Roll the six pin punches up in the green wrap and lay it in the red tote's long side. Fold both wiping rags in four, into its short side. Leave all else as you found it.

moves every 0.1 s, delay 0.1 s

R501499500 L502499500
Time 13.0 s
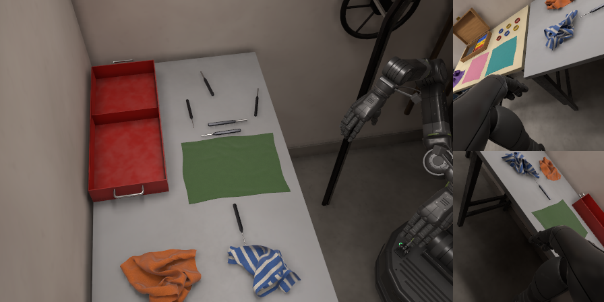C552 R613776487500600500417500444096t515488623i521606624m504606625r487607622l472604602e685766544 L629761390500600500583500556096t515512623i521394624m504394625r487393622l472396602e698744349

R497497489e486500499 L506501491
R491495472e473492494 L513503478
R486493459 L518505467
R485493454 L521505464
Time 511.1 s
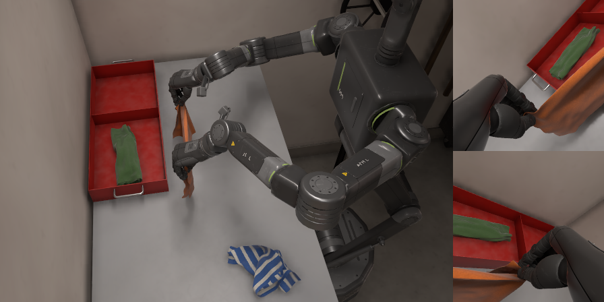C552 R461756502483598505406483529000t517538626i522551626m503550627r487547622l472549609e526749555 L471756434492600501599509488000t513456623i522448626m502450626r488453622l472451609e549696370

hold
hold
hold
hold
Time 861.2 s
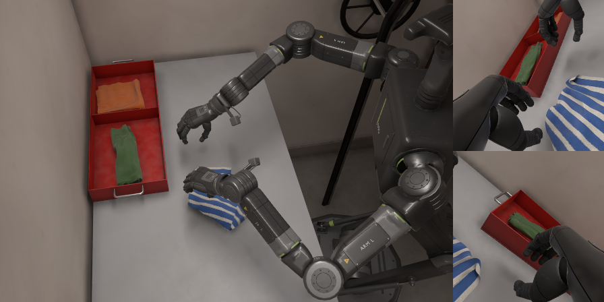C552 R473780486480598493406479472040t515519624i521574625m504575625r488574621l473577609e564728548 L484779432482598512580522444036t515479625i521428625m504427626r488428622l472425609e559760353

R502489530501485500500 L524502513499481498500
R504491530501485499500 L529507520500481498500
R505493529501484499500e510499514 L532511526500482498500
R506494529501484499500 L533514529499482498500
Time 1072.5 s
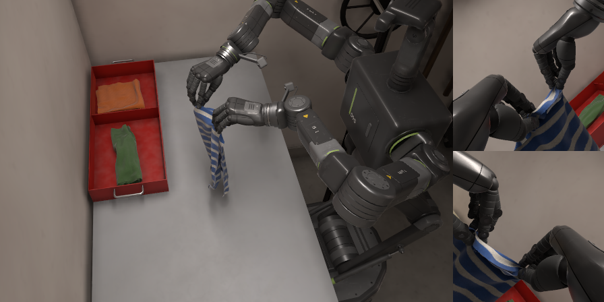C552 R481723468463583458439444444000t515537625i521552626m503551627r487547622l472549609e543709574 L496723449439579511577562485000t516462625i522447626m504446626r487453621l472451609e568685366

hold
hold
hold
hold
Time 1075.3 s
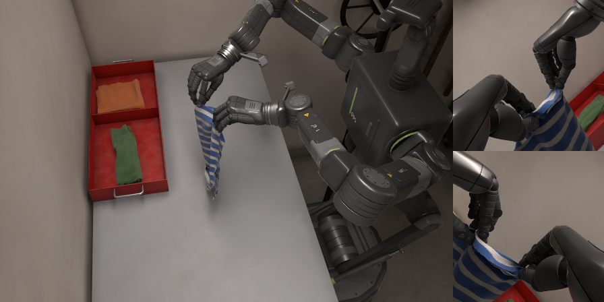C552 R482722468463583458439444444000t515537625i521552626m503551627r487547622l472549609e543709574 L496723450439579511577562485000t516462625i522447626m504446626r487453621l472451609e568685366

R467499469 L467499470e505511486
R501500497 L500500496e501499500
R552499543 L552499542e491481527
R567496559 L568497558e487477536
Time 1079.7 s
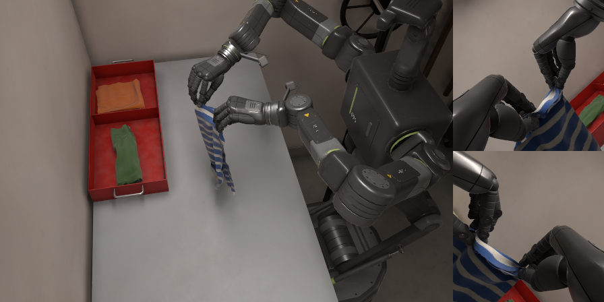C552 R482722468463583458439444444000t516537625i521552626m503551627r487547622l472549609e543709574 L497723450439579511577562485000t516462625i522447626m504447625r487453621l472451609e568686365

hold
R500499499 L500499498
L500498499
hold
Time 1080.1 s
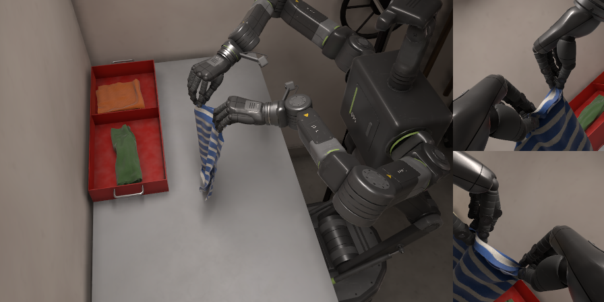C552 R481722468463583458439444444000t516537625i521552626m503551627r487547622l472549609e543709574 L496723450439579511577562485000t516462625i522447626m504447625r487453621l472451609e568686365

hold
hold
L502499499
hold
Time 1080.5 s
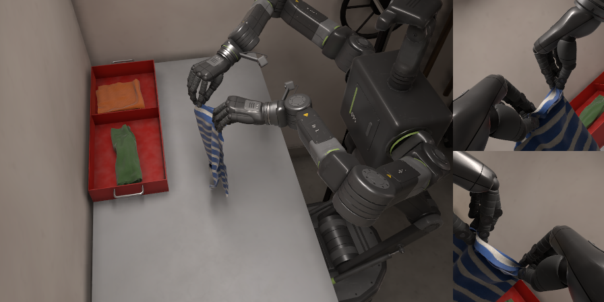C552 R481723468463583458439444444000t516537625i521552626m503551627r487547622l472549609e543709574 L496722450439579511577562485000t516462625i522447626m504447625r487453621l472451609e568686365

hold
hold
hold
hold
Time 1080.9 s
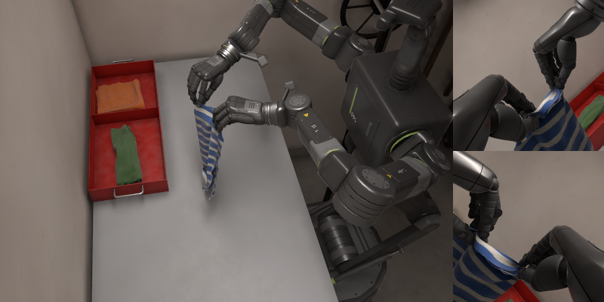C552 R481723468463583458439444444000t516537625i521552626m503551627r487547622l472549609e543709574 L496723450439579511577562485000t516462625i522447626m504447625r487453621l472451609e568686365

hold
hold
hold
hold
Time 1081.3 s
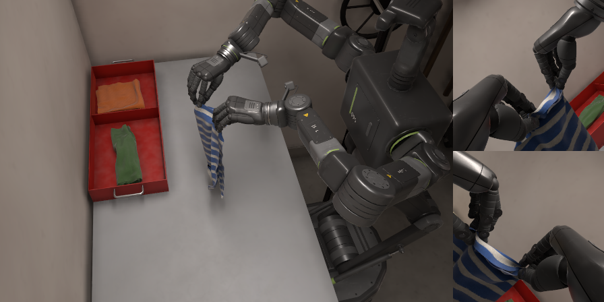C552 R481723468463583458439444444000t516537625i521552626m503551627r487547622l472549609e543709574 L496723450439579511577562485000t516462625i522447626m504447625r487453621l472451609e568686365

hold
hold
hold
hold
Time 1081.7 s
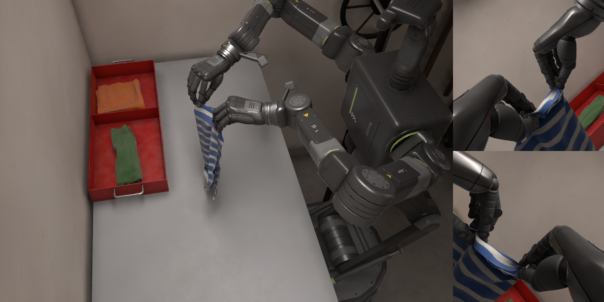C552 R481723468463583458439444444000t516537625i521552626m503551627r487547622l472549609e543709574 L496723450439579511577562485000t516462625i522447626m504447625r487453621l472451609e568686365

hold
hold
hold
hold
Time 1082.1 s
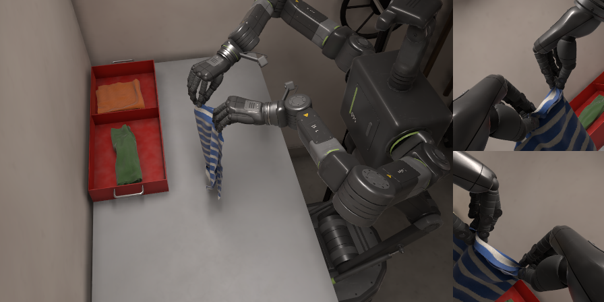C552 R481723468463583458439444444000t516537625i521552626m503551627r487547622l472549609e543709574 L496723450439579511577562485000t516462625i522447626m504447625r487453621l472451609e568686365

hold
hold
hold
hold
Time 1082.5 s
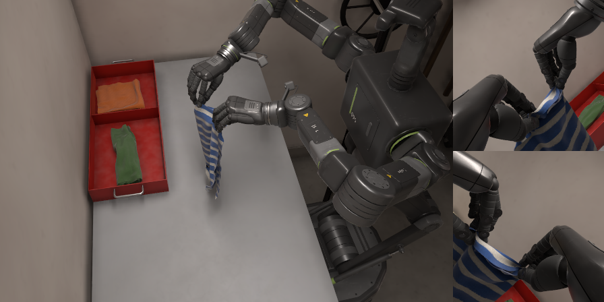C552 R481723468463583458439444444000t516537625i521552626m503551627r487547622l472549609e543709574 L496723450439579511577562485000t516462625i522447626m504447625r487453621l472451609e568686365

hold
hold
hold
hold
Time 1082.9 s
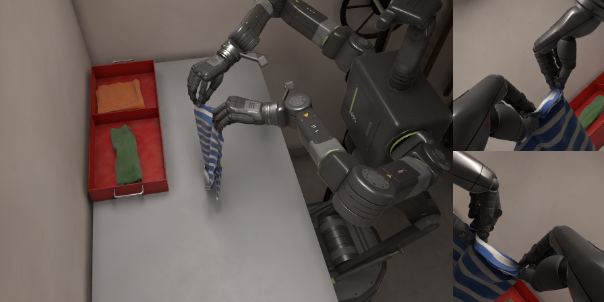C552 R481723468463583458439444444000t516537625i521552626m503551627r487547622l472549609e543709574 L496723450439579511577562485000t516462625i522447626m504447625r487453621l472451609e568686365

hold
hold
hold
hold
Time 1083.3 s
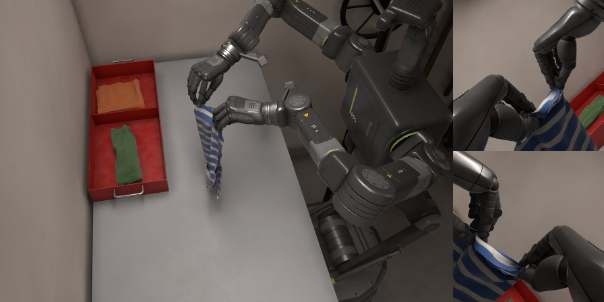C552 R481723468463583458439444444000t516537625i521552626m503551627r487547622l472549609e543709574 L496723450439579511577562485000t516462625i522447626m504447625r487453621l472451609e568686365

hold
hold
hold
hold
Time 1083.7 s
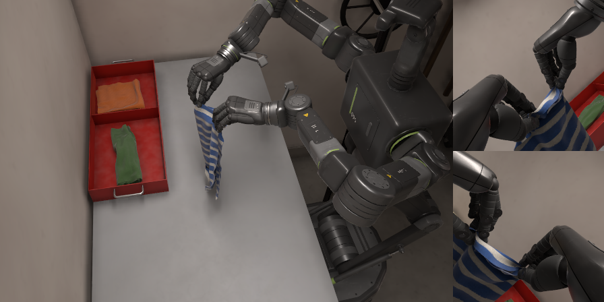C552 R481723468463583458439444444000t516537625i521552626m503551627r487547622l472549609e543709574 L496723450439579511577562485000t516462625i522447626m504447625r487453621l472451609e568686365

hold
hold
R497499487500498500500 L498499489500498500500
R492500476501497500500 L494500479500497500500
R489501469501496500500 L491501472500496499500
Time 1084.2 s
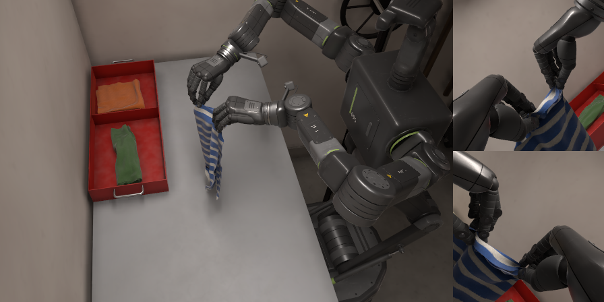C552 R480723466464583458439444443000t516537625i521552626m503551627r487547622l472549609e540708571 L495722448439579510578562486000t516462625i522447626m504447625r487453621l472451609e569687363

R488500468501495500500e484493475 L491501471500496499500e509504487
R489500470501495500500e485493475 L491501473500496500500e509502489
R489500472501496500500e486494474 L492500475500496500500
R489501472501496500500 L492500474500496500500
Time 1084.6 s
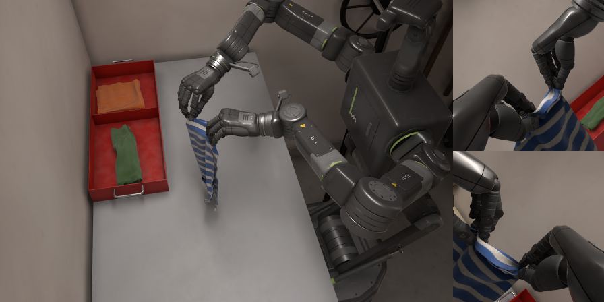C552 R475723453467584457443446438000t516537625i521552626m503550627r487547622l472549609e533706560 L491724436439579507579561491000t516462625i522447626m504447625r487453621l472451609e572688358

R489500471500496500500 L492500474500496500500
R489500471500495500500 L491500473500496500500
R489500471500495500500 L492501474500496500500
R489500471501496500500 L492501474500495499500
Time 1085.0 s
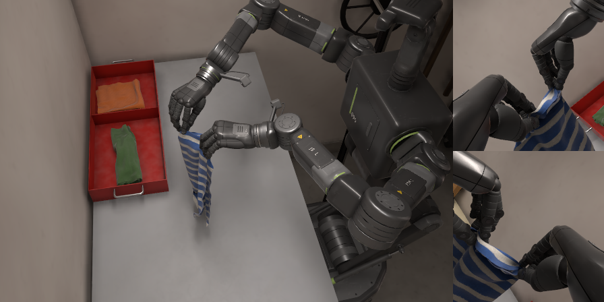C552 R470724442470585456447447434000t516537625i521552626m503550627r487547622l472549609e528705549 L487724426439579504579561495000t516462625i522447626m504447625r487453621l472451609e575691354

R489500471501496500500 L492500475500495499500e507502493
R489500472501496500500 L491500475500496500500e507501494
R489501473500496500500 L492500475500496500500
R489501472500496500500 L491500474500496500500
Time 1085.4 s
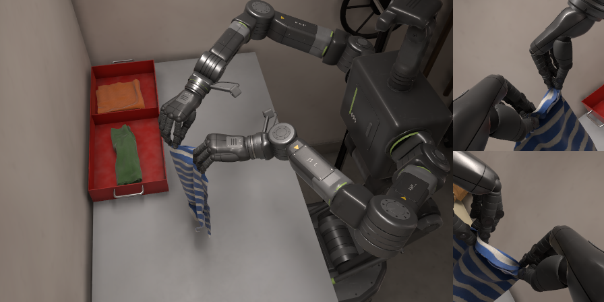C552 R464725430473585455450448430000t516537625i521552626m503550627r487547622l472549609e524707536 L482725415440580500580560500000t516462625i522447626m504447625r487453621l472451609e578692351

R488500471500496500500 L491500475500496500500
R488500472501496500500 L491500475500496500500
R489500472501495500500 L492501476500496500500
R489500472501495500500 L492501475500496499500e504501497
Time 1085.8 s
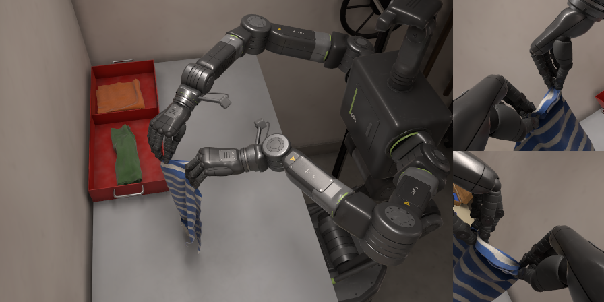C552 R459725418477586455454449427000t516537625i521552626m503550627r487547622l472549609e521711521 L478725405440580497580560505000t516462625i522447626m504447625r487453621l472451609e580695348

R490501474500496500500 L493502477499495499500
R494506482501496500500 L496505485500496499500
R499512493502497500500 L501511495500497499500
R504514506502498500500 L506514507500498499500
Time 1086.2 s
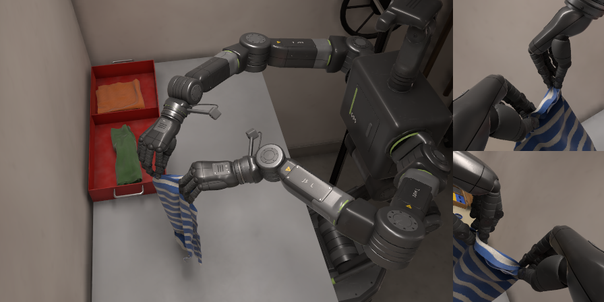C552 R455728409481587455459451423000t516537625i521552626m503550627r487547622l472549609e521714509 L475728396442581494581558509000t516462625i522447626m504447625r487453621l472451609e581696347

R509514516502499500500e498502522 L510514517
R511514522502500499500 L512513522500500499500
R512513522 L512513522
R512514520502500499500 L512515520500500498500
